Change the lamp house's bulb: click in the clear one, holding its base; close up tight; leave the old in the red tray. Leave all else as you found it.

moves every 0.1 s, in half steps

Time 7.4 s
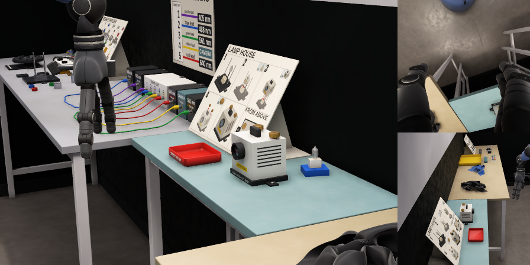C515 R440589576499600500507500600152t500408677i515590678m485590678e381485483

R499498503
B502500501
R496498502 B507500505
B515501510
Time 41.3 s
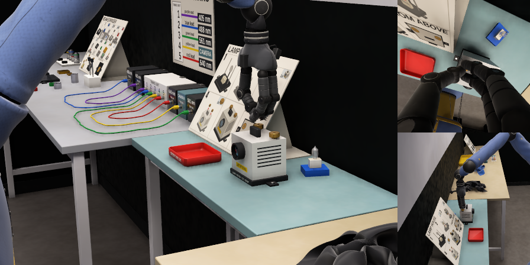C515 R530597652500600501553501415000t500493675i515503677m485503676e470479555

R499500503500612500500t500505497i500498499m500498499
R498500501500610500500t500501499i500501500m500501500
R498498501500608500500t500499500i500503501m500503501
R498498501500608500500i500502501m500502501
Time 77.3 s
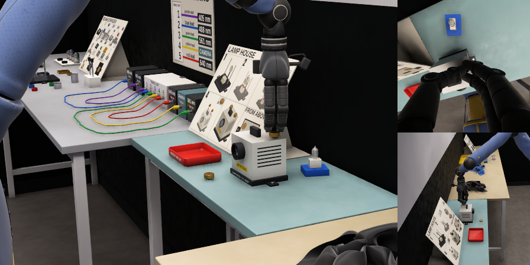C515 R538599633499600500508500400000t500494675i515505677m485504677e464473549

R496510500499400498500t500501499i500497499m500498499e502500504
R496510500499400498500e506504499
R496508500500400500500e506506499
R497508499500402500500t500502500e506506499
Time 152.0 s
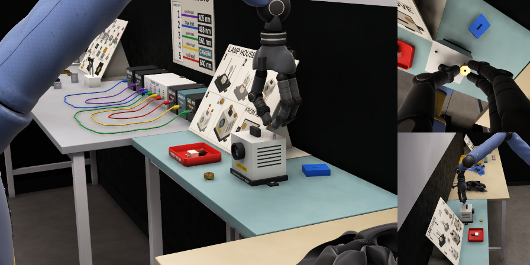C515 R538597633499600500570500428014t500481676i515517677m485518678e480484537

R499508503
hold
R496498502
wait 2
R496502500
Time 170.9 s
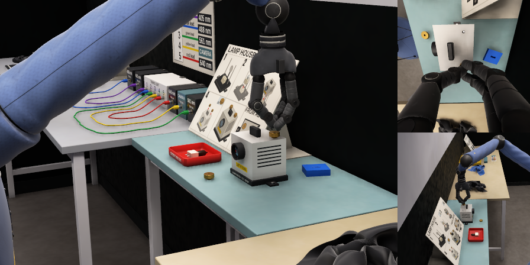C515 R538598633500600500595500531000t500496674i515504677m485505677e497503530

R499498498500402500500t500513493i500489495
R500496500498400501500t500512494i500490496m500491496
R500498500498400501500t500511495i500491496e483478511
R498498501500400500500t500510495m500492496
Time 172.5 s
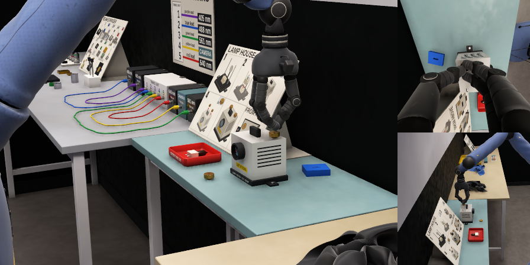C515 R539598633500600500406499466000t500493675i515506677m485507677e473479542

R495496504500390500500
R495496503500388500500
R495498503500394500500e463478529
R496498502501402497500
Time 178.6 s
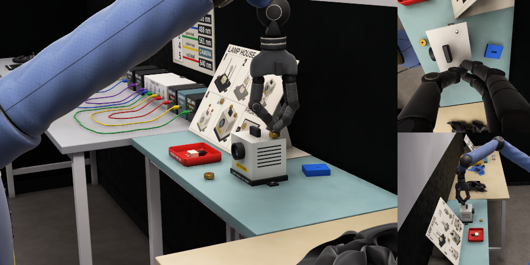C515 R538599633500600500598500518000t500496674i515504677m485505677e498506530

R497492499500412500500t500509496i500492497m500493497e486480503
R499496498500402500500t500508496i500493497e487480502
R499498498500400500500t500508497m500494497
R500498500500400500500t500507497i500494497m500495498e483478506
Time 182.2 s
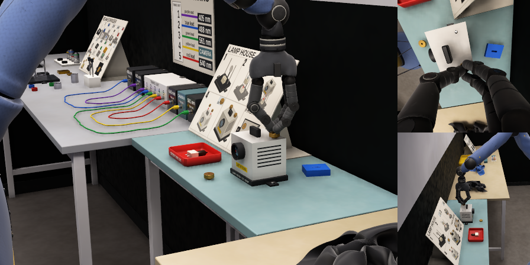C515 R537600632500600500599500511000t500493675i515506677m485505677e463472548

R497508504500562500500t500513494i500490496m500491496
R497510504500598500500t500517492i500487494m500487494
R498508505501610502500i500487494
R498508505501612502500t500513495i500490496m500491496
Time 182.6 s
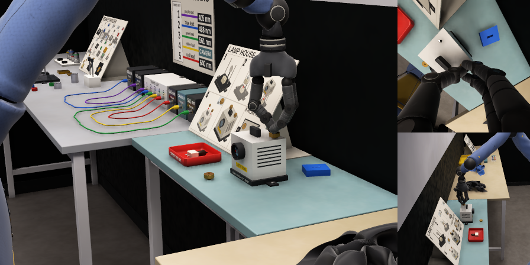C515 R538600633500600500589500454000t500496674i515504677m485505676e469476544

R498508505500614500500t500510496i500492497m500492497
R498508505500612500500
R500508504500610500500t500507497i500493498m500493498
R501508502500610500500i500493497
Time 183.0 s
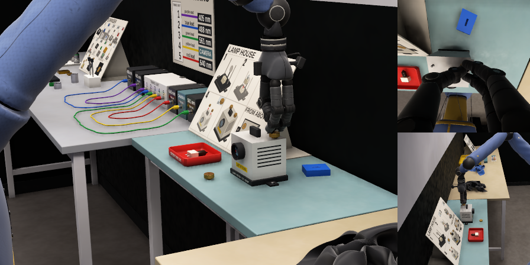C515 R538600633500600500527500404000t500496675i515505677m485505677e478483539

R501508502500612500500t500507497m500494498
R501510502500610500500t500506497i500495498e539540485
R501510502500606500500i500494498e537538489
R499510503500608500500t500507496i500493497m500493497e537538489
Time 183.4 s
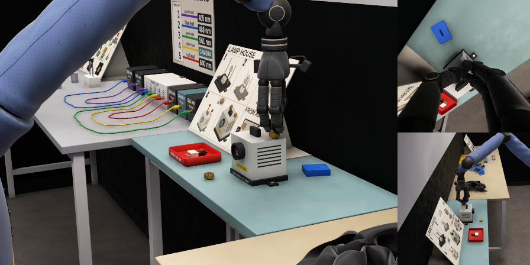C515 R538600633500600500450500413000t500496675i515505677m485505677e486490536

R500510500500608500500t500508496e537540489
R498510501500604500500t500509496i500492497m500492497e533540490
R498508501500604500500t500512494i500490496m500490496e531540491
R498508501500604500500e531540491
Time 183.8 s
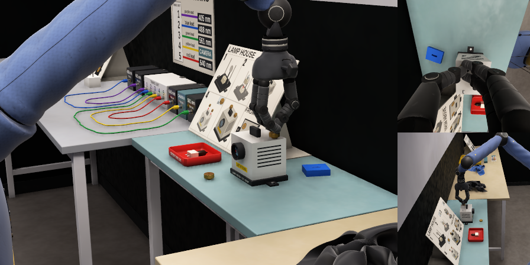C515 R539600633500600500404500473000t500496675i515504677m485505677e491496533

R498508501500604500500t500510495i500491496m500491496e530538492
R497508499500602500500e528536493
R497508499500602500500e526536494
R497508499500602500500e524534495
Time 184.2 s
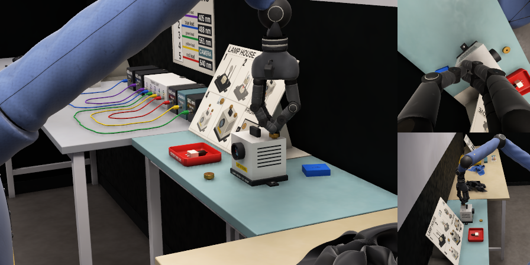C515 R539600632500600500411500545000t500496675i515504677m485505677e496502531

R496508500500600500500t500511495e523532493
R496508500500592500500e522530494
R496508500500588500500e510516497
R496508502500588500500e500502500
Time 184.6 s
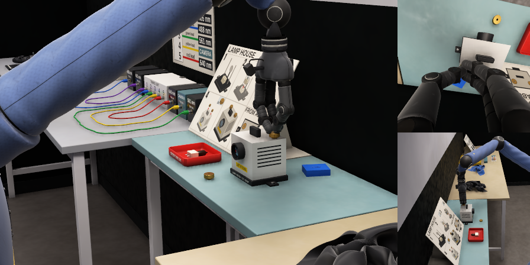C515 R538600632500600500460500592000t500496675i515504677m485505677e499506530

R496508502500590500500e506510499
R496508502502588499500e513520496
R496508502502588499500e502504499
R495508503501588502500t500510495e499500503
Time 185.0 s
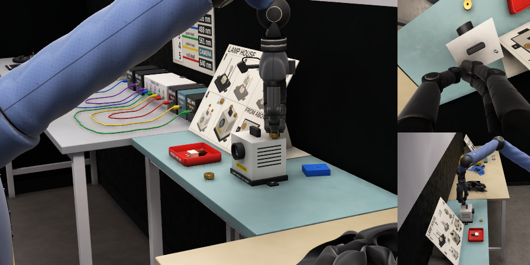C515 R538600632500600500523500597000t500496675i515504677m485505677e499506530

R495508504500586500500e509514500
R495508504502588499500e504506500
R495508504502588499500t500512494i500491496m500490496e500502500
R495508504500592500500t500513493i500490495e509514500
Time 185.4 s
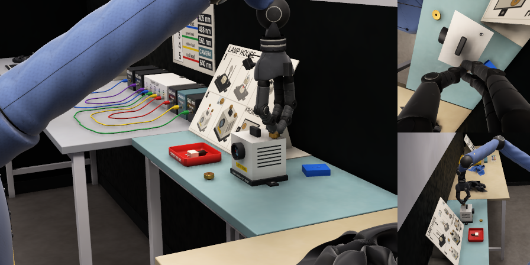C515 R538600632500600500576500564000t500496675i515504677m485505677e498505530

R495508504500598500500t500513494e518526500
R496508506502588499500i500490496e519528497
R495508504502554499500e513520498
Rt500512494i500491496m500491496
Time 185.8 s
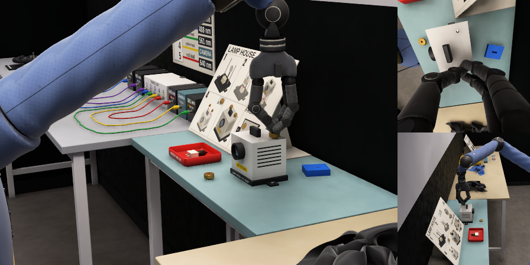C515 R537600632500600500599500513000t500496675i515504677m485504677e500508530

R497508504500504500500t500510495i500492496m500492496
hold
R497504504t500509496i500493497m500493497
R497494504t500500499i500500499m500501499e495492504
R497486504500494500500t500487501i500512501m500512501e483474506
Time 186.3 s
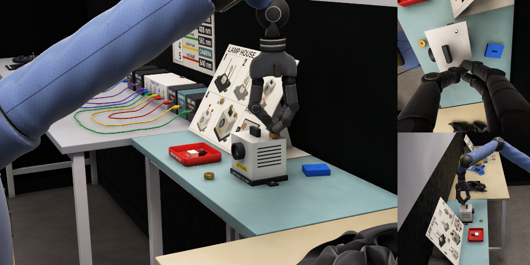C515 R538600632500600500599500512000t500495675i515505677m485505677e500508530

R496484502500476500500t500481502i500518501m500518501e470458508
R496488500500454500500t500482503e472462507
R497494499500430500500t500490501e480474505
R499500498500414500500
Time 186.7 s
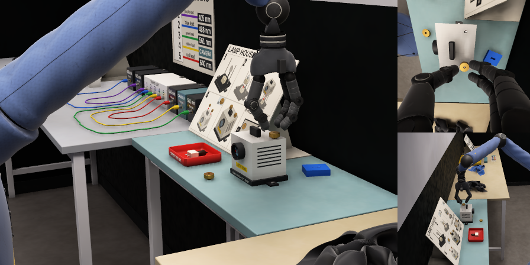C515 R537598633500600500590500543022t500477677i515521678m485522678e494499531

R500500500499410498500e485480505
R498496501499410498500
R498496501500408500500e480476510
R500496500500408500500
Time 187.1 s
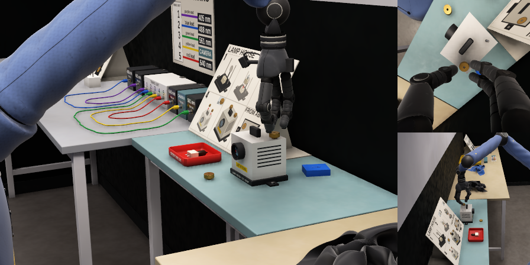C515 R538598632500600500543500590024t500476676i515523678m485523678e490494533

R499498498500410500500
R497502499499422498500e485484510
R498512501499452498500
R496516502500482500500
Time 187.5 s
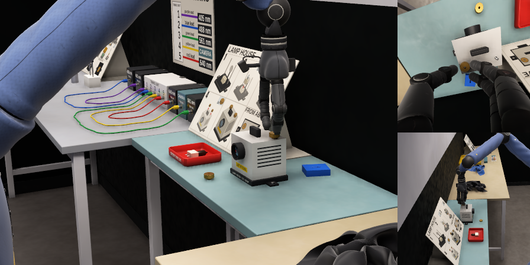C515 R538599632500600500491500600025t500476676i515523678m485523678e486490534

R498518501500494500500
R498514501
hold
hold
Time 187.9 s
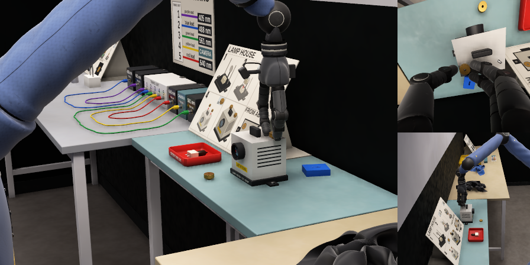C515 R538603632500600500488500599025t500476676i515523678m485523678e487492534

hold
R498498501
hold
hold
R498498501
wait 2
Rt500501500i500499500m500499500
Rt500505500i500495500m500495500
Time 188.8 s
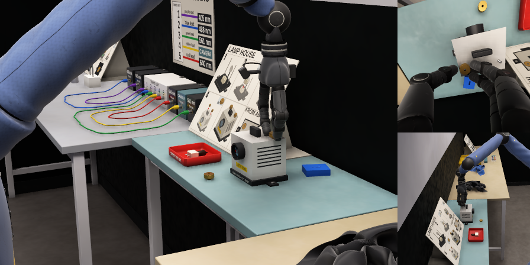C515 R538603632500600500488500599024t500476676i515523678m485523678e487492534

hold
Rt500505500i500495500m500495500
Rt500499500i500499500m500495500
Rt500499500m500495500
Rt500505498i500496498m500497499
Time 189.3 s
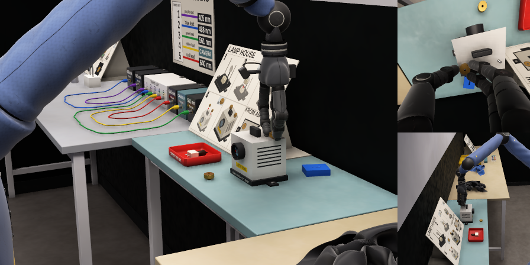C515 R538603632500600500488500599016t500479677i515519678m485516678e487492534

Rt500513496i500491497m500493497
Ri500491497
R498498501500512500500t500513495i500490496m500492496
R496498502500530500500i500489496m500491496
R496498502500544500500e513516498
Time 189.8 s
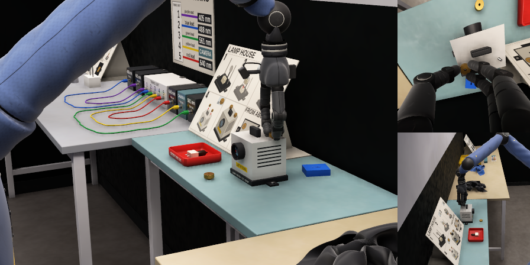C515 R538603632500600500495500600012t500482676i515518678m485516677e489493533

R497498504500552500500
R497498504500558500500t500514494i500488496m500491496
R497498504502558499500t500516494i500487496m500489496e518520496
R496498502502558499500t500518492i500486495m500488495
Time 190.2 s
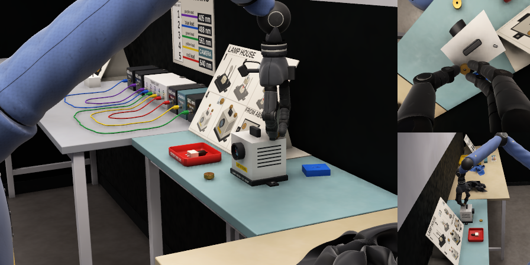C515 R538603632500600500538500592012t500481676i515517678m485515677e491496532

R496498502500558500500
R497498504500558500500e503504505
R497498504500558500500e495494507
R497498504502558499500
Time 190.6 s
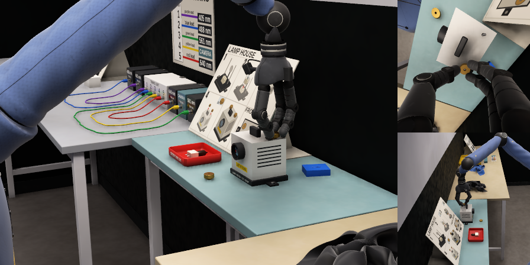C515 R538603632500600500573500568012t500481676i515517678m485515677e492497532

R497498504502558499500e514518497
R497498504500552500500
R497498504500542500500
R497498504500526500500
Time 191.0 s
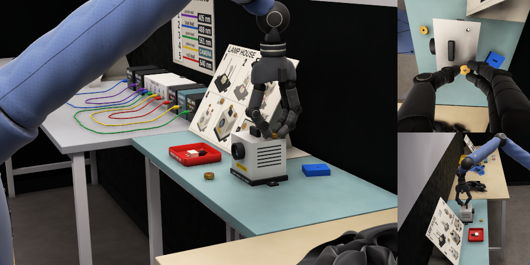C515 R537603632500600500593500536011t500481676i515515677m485516677e494500531

R498498501
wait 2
Rt500512495i500493497m500491497
Rt500503499i500498499m500498499
Rt500499500i500501500m500501500
Rt500498500i500502500m500502500
Rt500497500i500504500m500503500
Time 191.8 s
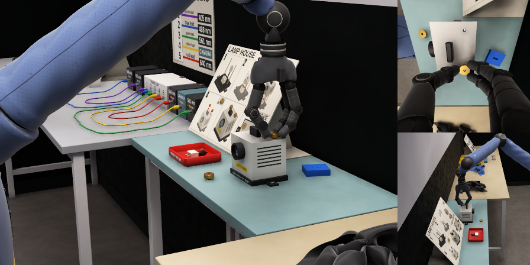C515 R538603632500600500595500532015t500479676i515516678m485518677e495500531

Rm500503500
Rt500498500
hold
Ri500502500m500501500
Ri500503500m500501500
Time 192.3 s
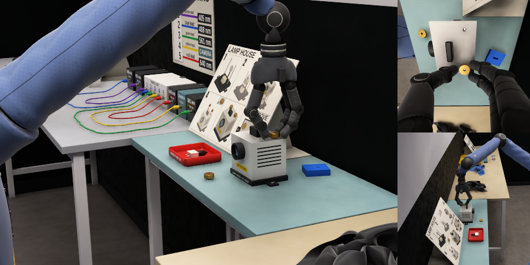C515 R538603632500600500595500532022t500477676i515521678m485521677e495500531

Rt500499500m500502500
hold
R498496501500494500500
R498496501500474500500e494492505
R498498501499452498500
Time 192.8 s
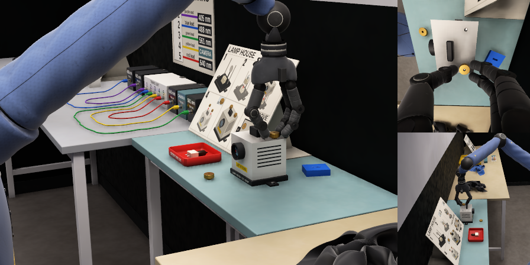C515 R538603632499600500592501539024t500476676i515523678m485523677e494499531

R498498501499428498500
R498498501500414500500e482480509
R500498500500408500500
R500496500500408500500e478476511
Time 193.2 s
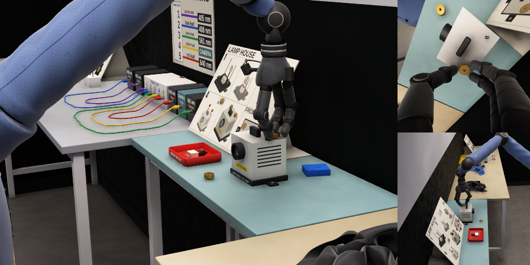C515 R538603632500600500554500584024t500476676i515523678m485523677e490494533

R500496500500408500500
R498496501500416500500
R498498501499436498500e484484512
R498498501499460498500
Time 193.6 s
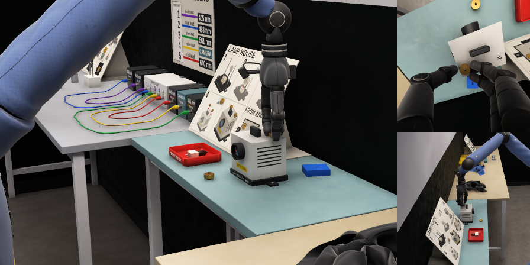C515 R538603632500600500497500600024t500476676i515523678m485523677e485489535

R498496501500482500500
hold
hold
R496498502
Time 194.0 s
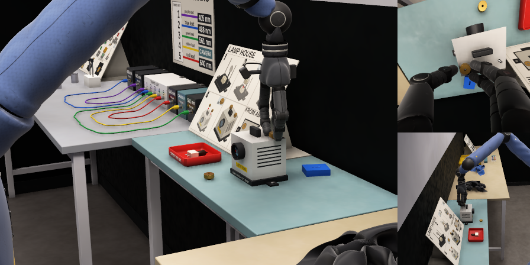C515 R538603632500600500489500599024t500476676i515523678m485523677e484488535

hold
hold
hold
R496496502
hold
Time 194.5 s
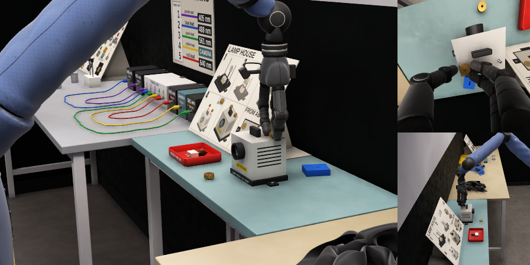C515 R538603632500600500489500599024t500476676i515523678m485523677e484488535

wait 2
Rt500505500i500495500m500495500
Rt500501500i500501500m500501500
Rt500506498i500496499m500496499
Rt500504500i500496500m500496500
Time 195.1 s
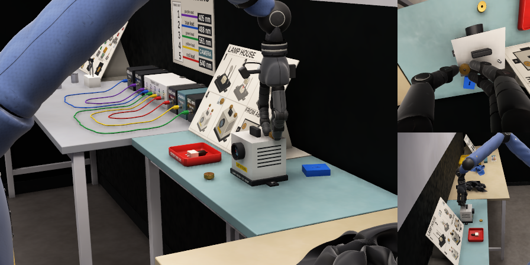C515 R538603632500600500489500599020t500479676i515521677m485521677e484488535

Ri500496501m500497501
R496498502t500497501i500497501m500497501
Rt500497500i500502500m500496500
Rt500504499i500497499m500498499
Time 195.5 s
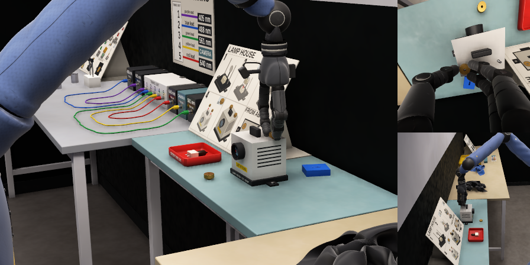C515 R538603632500600500489500599017t500478677i515518678m485517678e484488535

Rt500512496i500492497m500494497
Rt500515494i500489496m500491496
R498498501500504500500t500512496i500491497
R496498502500520500500t500513495i500490496m500491497
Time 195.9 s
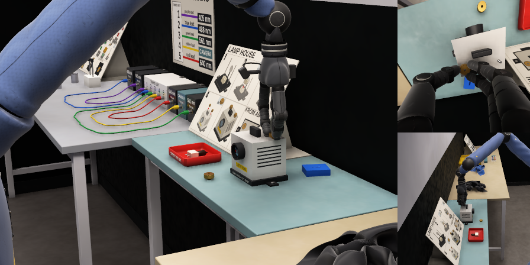C515 R538603632500600500490500600013t500481676i515517678m485516677e484488535

R496498502500536500500
R496498502500548500500e516516497
R497496504500556500500t500515494i500489496m500489496
R497496504500558500500t500517493i500488496m500487495
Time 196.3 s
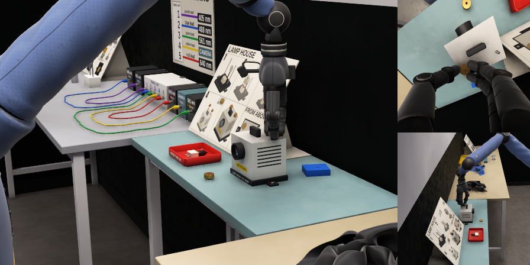C515 R538603632499600500523500597012t500481676i515515677m485517678e487491534

R499498503502558499500t500518492m500485494
R498498501502560499500e516520497
R498498501500560500500i500491496
R499498503500560500500
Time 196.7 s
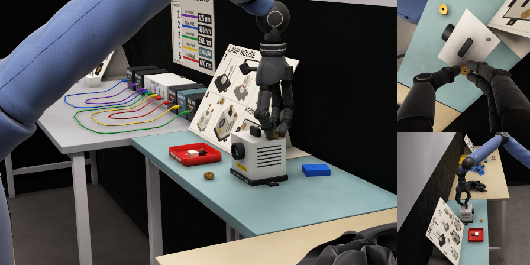C515 R537602632500600500561500579010t500482675i515513677m485517678e490495533

R499500503500560500500
R498500501500560500500e517520498
R500500500500556500500
R500502500499548498500t500516494i500494498m500483493
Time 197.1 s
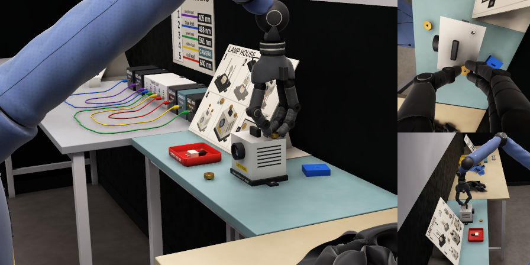C515 R537602633499600500588500547006t500485674i515511676m485517678e493498532

R500504500499534498500t500511496i500496499m500485494
R497506499500518500500i500495498m500491497
Rt500506498m500490497
Rt500507497i500494497m500490496
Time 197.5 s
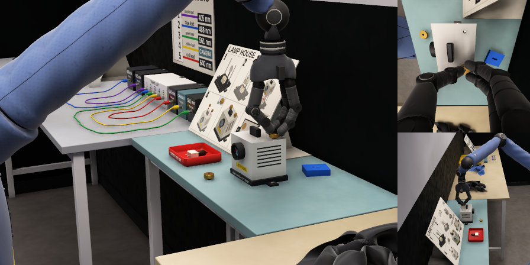C515 R537602633500600501595500532000t500490672i515510676m485515677e494500531

Rt500508497m500489496
Rt500507497
Rt500501500i500500499m500495498
Rt500491503i500508501m500503500
Rt500485504i500513502m500507501
Rt500483505i500513503m500508502
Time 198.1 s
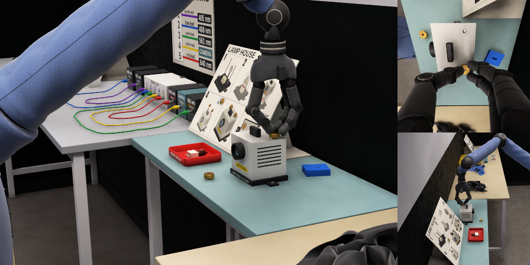C515 R538602633500600501595500532008t500488672i515518677m485519677e494500531

Rt500482506m500507502
Rt500481507i500503501m500503501
Rt500491503
Rt500500499
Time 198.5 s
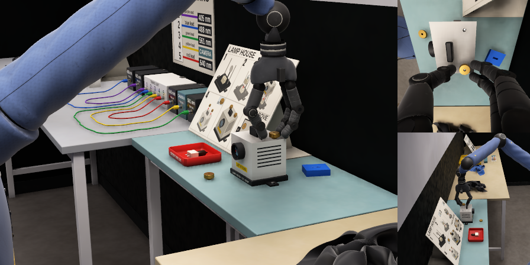C515 R538603632500600500595500532029t500471678i515523678m485524678e495500531

Rt500503499
R498494501t500504499
R498482501
R496470502500494500500e484478508
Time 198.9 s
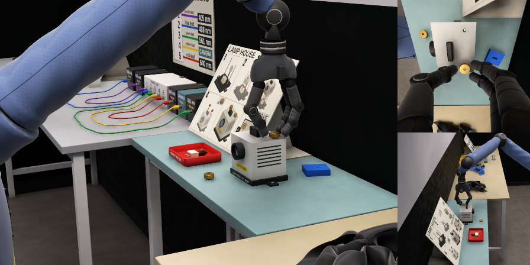C515 R537601632500600500595500532026t500475677i515523678m485524678e494500531

R490458503499478498500t500501500e468460511
R482456504499456498500e465458511
R471470505500422500500e468464507
R466486503498398501500e470466506
